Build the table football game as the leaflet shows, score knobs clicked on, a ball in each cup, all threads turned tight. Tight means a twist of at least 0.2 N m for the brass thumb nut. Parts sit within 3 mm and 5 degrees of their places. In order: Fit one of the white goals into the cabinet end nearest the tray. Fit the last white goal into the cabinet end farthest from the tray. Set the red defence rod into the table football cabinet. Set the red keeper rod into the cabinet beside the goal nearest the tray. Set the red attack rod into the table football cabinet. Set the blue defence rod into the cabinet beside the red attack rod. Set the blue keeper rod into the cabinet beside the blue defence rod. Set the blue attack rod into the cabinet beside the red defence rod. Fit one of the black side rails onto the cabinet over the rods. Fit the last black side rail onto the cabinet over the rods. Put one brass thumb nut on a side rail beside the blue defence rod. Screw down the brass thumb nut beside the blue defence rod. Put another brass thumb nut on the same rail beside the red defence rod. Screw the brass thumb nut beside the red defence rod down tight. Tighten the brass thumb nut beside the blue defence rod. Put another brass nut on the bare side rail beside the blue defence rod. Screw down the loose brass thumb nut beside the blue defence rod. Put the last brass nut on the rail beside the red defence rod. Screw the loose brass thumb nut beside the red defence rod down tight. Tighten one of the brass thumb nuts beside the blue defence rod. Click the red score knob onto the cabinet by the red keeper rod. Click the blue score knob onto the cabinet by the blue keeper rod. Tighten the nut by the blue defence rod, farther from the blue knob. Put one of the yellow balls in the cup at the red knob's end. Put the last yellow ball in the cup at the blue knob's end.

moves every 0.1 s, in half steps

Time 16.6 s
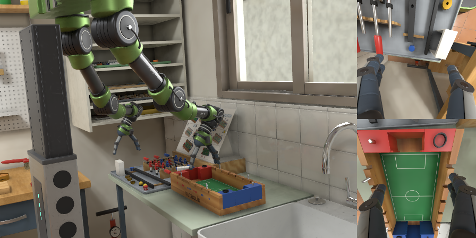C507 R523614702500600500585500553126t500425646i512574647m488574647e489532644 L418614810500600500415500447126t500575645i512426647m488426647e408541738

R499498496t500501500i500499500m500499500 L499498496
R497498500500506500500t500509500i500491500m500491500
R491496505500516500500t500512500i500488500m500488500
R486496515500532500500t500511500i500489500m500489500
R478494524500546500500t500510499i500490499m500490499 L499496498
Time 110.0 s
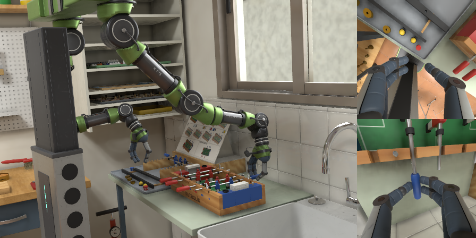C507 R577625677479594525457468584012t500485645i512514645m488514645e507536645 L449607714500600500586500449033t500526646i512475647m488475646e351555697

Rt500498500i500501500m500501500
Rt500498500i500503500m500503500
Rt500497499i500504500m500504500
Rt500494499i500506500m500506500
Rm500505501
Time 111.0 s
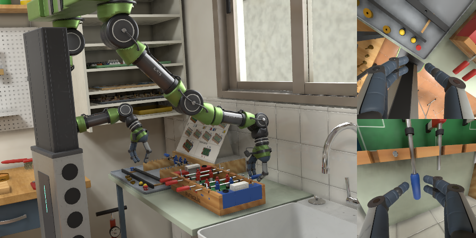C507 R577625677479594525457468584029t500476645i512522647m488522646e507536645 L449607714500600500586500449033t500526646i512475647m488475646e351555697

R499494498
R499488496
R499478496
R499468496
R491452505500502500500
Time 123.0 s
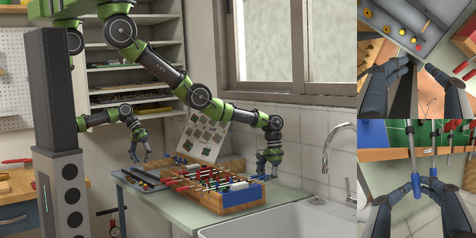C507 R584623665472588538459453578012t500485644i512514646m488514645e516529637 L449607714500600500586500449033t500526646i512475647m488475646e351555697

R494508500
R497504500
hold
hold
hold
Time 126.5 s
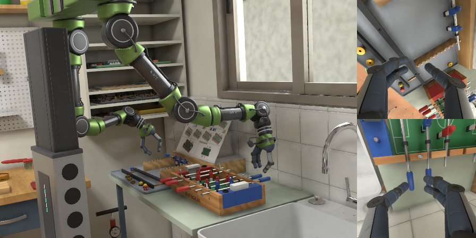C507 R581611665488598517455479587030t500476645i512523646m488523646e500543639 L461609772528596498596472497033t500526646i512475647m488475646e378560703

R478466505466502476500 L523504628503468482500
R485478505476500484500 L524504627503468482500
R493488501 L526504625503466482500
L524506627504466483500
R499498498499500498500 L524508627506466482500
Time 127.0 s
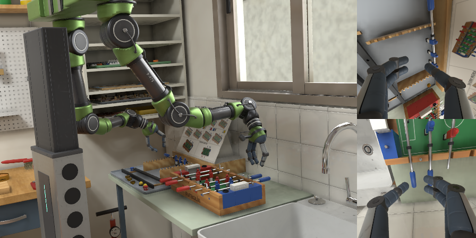C507 R579606665500600500454500589030t500476645i512523646m488523646e493546642 L466610801540591508589459519033t500526646i512475647m488475646e387559717

L523510625507468484500
L524514624507468484500
L522520621508468485500
L520528607508470485500
L517532588508476488500
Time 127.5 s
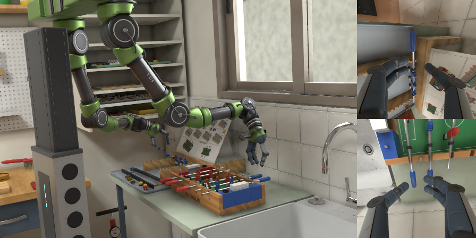C507 R578606665500600500454500589030t500476645i512523646m488523646e493546642 L472614828547585522577448537033t500526646i512475647m488475646e394555734

L511534556505484493500
R497498497 L505530530
L499520508502496499500
L500506500
hold
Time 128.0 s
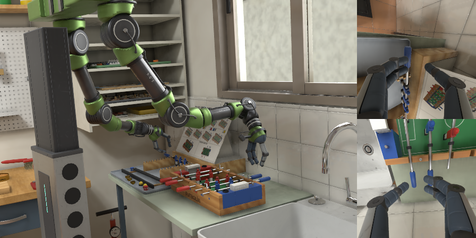C507 R578606665500600500454500589030t500476645i512523646m488523646e493546642 L473620836548583527572445541033t500526646i512475647m488475646e398552741

hold
hold
hold
hold
L499498498
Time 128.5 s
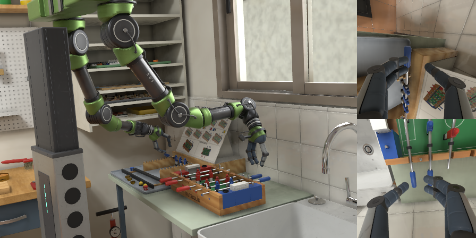C507 R578606665500600500454500589030t500476645i512523646m488523646e493546642 L473620836548583527572445541033t500526646i512475647m488475646e398552741

hold
R499500496
hold
hold
R499500498
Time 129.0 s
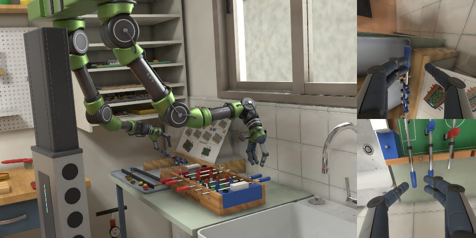C507 R578607665500600500454500589030t500476645i512523646m488523646e493546642 L473620836548583527572445541033t500526646i512475647m488475646e398552741

hold
hold
hold
hold
hold
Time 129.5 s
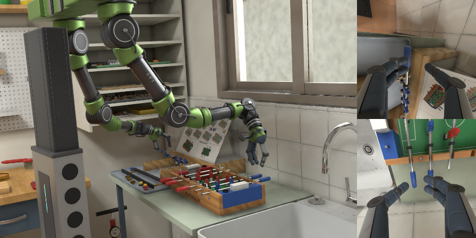C507 R578607665500600500454500589030t500476645i512523646m488523646e493546642 L473620836548583527572445541033t500526646i512475647m488475646e398552741

L496510498
L496522498
L496538498
L497544500
L497542500
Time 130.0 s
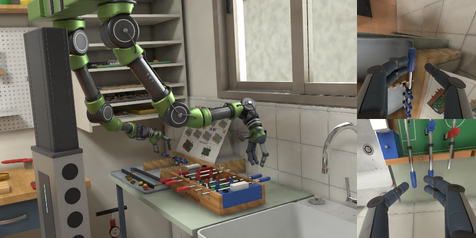C507 R578607665500600500454500589030t500476645i512523646m488523646e493546642 L473626836548583527572445541033t500526646i512475647m488475646e399551743

L497532500
hold
L499506498
hold
Lt500495500i500504500m500504500
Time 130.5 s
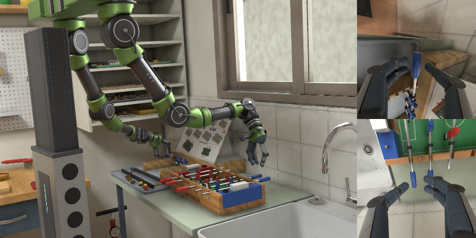C507 R578607665500600500454500589030t500476645i512523646m488523646e493546642 L473630836548583527572444541033t500526646i512475647m488475646e400549747

Lt500487500i500512500m500511500
Li500512500m500511500
Lt500496499i500503500m500502500
Lt500490495i500508497m500507497
Lt500483492i500513495m500512496
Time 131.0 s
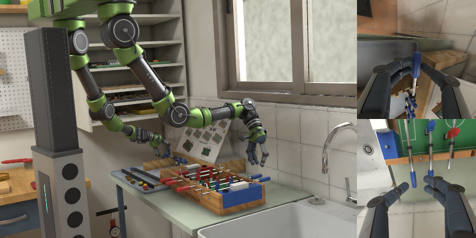C507 R578607665500600500454500589030t500476645i512523646m488523646e493546642 L473630836548583527572445541015t500515645i512484647m488483646e401549747

Lt500480490i500517493m500516494
L497496497t500479490i500518492m500517493
Li500519492m500518493
hold
hold
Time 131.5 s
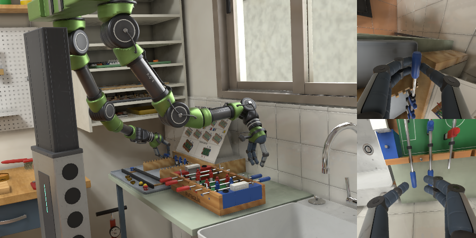C507 R579607665500600500454500589030t500476645i512523646m488523646e493546642 L473630836548583527572445541012t500514644i512485646m488485646e400549747

hold
hold
hold
hold
R499482493500496500500 L497482497
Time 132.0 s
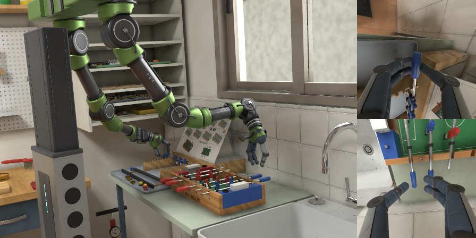C507 R579607665500600500454500589030t500476645i512523646m488523646e493546642 L473630836548583527572445541012t500514644i512485646m488485646e400549747

R501464489499492498500 L500464494
R503434482497486497500 L508440482500506500500
R502410475498480494500 L520422465500512500500
R505388469496476493500 L536414443500520500500
R505374466495472491500 L549414424499524498500
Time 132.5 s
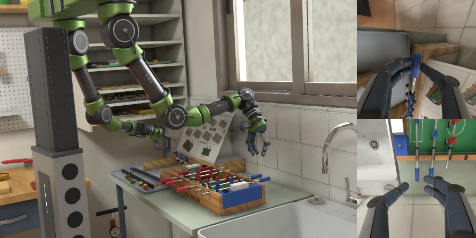C507 R579592662503600499445503583030t500476645i512523646m488523646e490548639 L476618831550583525575445537012t500513644i512485646m488484646e397553738

R506368464495470491500 L557420412499530498500
R506368464495470491500 L561426406499532498500m500519492
R506366464495470491500 L563432404497534500500
R507366465497470490500 L563436401497534500500
R506366464497470490500 L565438400497536500500
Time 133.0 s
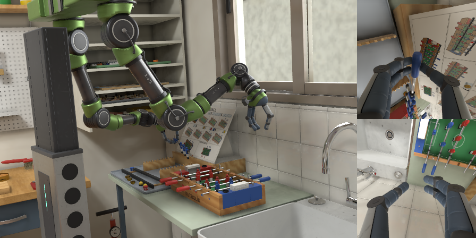C507 R581564654511599497428510569030t500476645i512523646m488523646e491548637 L490603812554584512581445519011t500513644i512485646m488484646e397556730

R506366464497470490500 L566440399499536498500
R506366464498470491500 L566442399499536498500
R506364464498470491500 L566444399497536500500
R506366464499470490500 L566444399498536501500
R504366465499470490500 L567444400498536501500
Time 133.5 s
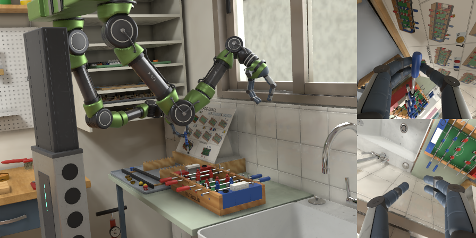C507 R583535647518598499415517550030t500476645i512523646m488523646e500544637 L505591789554584497584446497011t500513644i512485646m488484646e400556728

R506366464499468490500 L566444399497536500500
R504368465499470490500 L566444399497536500500
R503378466499472490500 L566444399497536500500t500481491m500519491
R502394469501476492500 L567444400500536500500
R502420477500482494500 L566444399498536501500
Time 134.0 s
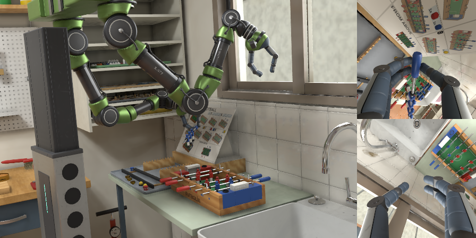C507 R585508639525597503408523531030t500476645i512523646m488523646e513533634 L520579767551584483580446475011t500514644i512485646m488485646e409553729

R500444484502488496500 L566444399498536501500
R499468493 L566444399497536500500
R497486497502496499500 L566444399497536500500
L566444399497536500500
R496498501 L566442399498536501500
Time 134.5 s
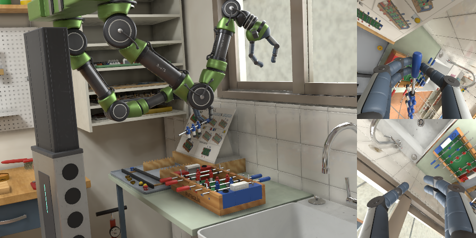C507 R586501637527596505407525526030t500476645i512523646m488523646e518529632 L535568745544584469571446455011t500514644i512485646m488485646e423547730

L566444399498536501500
L566444399500536500500
L566444399500536500500
L565442400500534500500
L565442400498534501500
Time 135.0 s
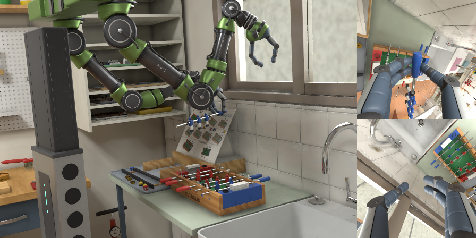C507 R586501638527596506407525526030t500476645i512523646m488523646e518529632 L550556723534585459557447437011t500514644i512485646m488485646e441536728

L563444401498534501500
L560448410498532501500
L550454420500528500500
L536466443500520500500
L522476461500514500500
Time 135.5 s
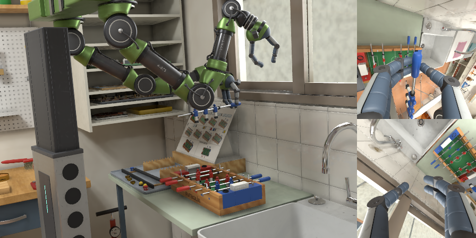C507 R586501637527596506407525526030t500476645i512523646m488523646e517529632 L563546704523585453542448426011t500514644i512485646m488485646e458517724

L509486479
hold
Lt500482492i500519491m500520490
hold
hold
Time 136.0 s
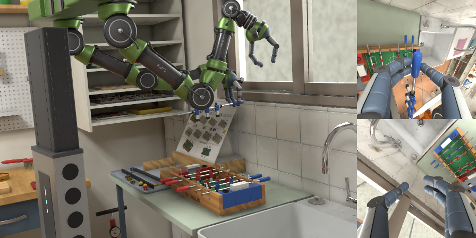C507 R586501638527596506407525526030t500476645i512523646m488523646e517529632 L564545702521585452540447425011t500514644i512486646m488485646e460514724

hold
Lt500480491i500517492m500519491
R494496500 L493496501
R493496501 L491494502
hold
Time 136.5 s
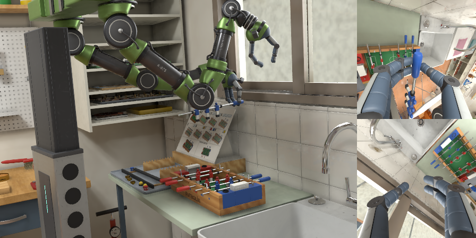C507 R586501637527596506407525526030t500476645i512523646m488523646e518529632 L564545702521585452540447425011t500514644i512486645m488485646e460514724

L491496502
hold
hold
hold
hold
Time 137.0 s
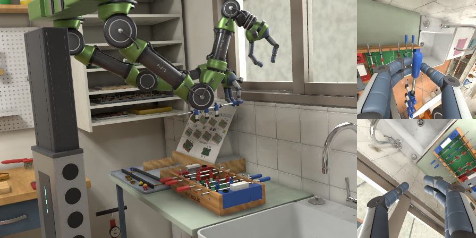C507 R585501638527596506407525526030t500476645i512523646m488523646e518529632 L564544702521585452540447425011t500514644i512486645m488485646e460515724

R496502501 L496502501
R496510501e500512503 L496510501e505502503
R496522501e501524502 L496520501e505514503
R496532501e503536503 L494532500498500501500e505528503
R496542501e501544502 L496542498e505536503
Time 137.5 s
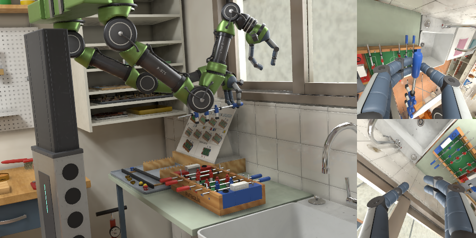C507 R585504638527596506407525526030t500476645i512523646m488523646e517533632 L564548702521585452540447425011t500514644i512486645m488485646e460518724

R496552501e498552501 L497552500e504542502
R496562501e494560500 L496560501e504546502
R497560500e496560501 L496560501e504548502
R496558501e497558500 L494558500e504548502
R494556500e498556501 L494556500e504548502
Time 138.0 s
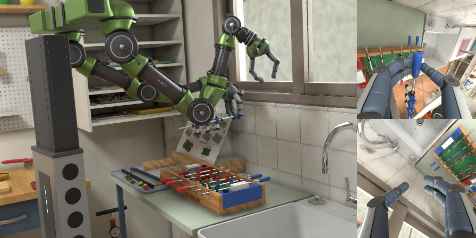C507 R586517638527596506407525526030t500476645i512523646m488523646e517545632 L564561702521585451540447425011t500514644i512486645m488485646e460529724

R494554500e498556501 L494554500e504548502
R497554500e498554501 L496554501e504548502
R497552500e501554502 L496552501e504546502
R497550500e501552502 L496550501e504546502
R496550501e501552502 L496550501e504546502
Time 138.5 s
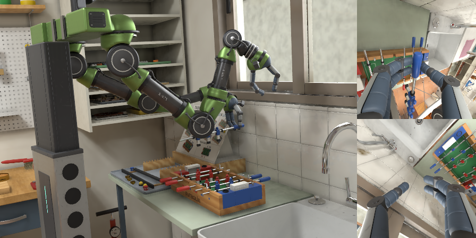C507 R586529638527596506407525526030t500476645i512523646m488523646e516557632 L564573702521585451540447425011t500514644i512486645m488485646e460541724

R496552501e500554503 L494550500e504546502
R496550501e500552503 L494550500e504546502
R496548501e501550502 L494546500e504544502
R496548501e501550502 L496548501e504544502
R496550501e501552502 L496550501e504544502
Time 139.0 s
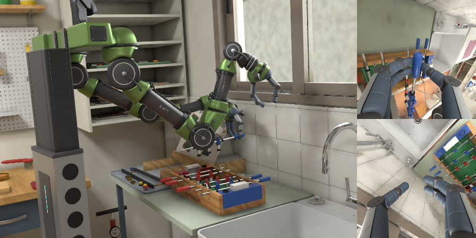C507 R585541638527596506407525526030t500476645i512523646m488523646e516569632 L564584702521585451540447425011t500514644i512486645m488485646e460553724

R497552500e498554501 L497552500e504546502
R497550500e501552502 L497550500i500516493m500520490e504546502
R497552500e500554500 L497552500e504548502
R494552500e501554502 L494552500e504548502
R494552500e498554501 L494552500e504548502
